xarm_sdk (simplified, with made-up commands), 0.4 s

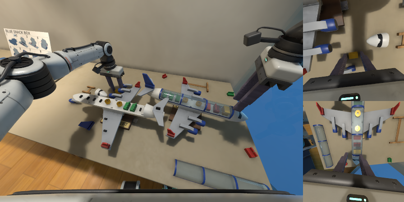R 383 -312 200, 0 0 -100, 87 -50 0, 45. L 640 221 24, 0 0 -100, 25 97 0, 53. Base. Head 0 49. Camera 148 0 476, 66 0 -75, 0 -100 0
right.set_servo_cartesian([382.7, -312.1, 200.4, -179.9, 0.1, 60.3])
right.set_gripper_position(302)
left.set_servo_cartesian([639.7, 220.8, 23.7, -179.7, -0.1, 165.2])
left.set_gripper_position(354)
base.move(0.0, 0.0, 0.0)
head.move(-0.1, 48.8)

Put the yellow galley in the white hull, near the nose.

left.set_servo_cartesian([640.0, 220.8, 17.6, -179.8, 0.0, 165.3])
base.move(0.2, 0.0, 0.0)
head.move(-0.1, 48.7)
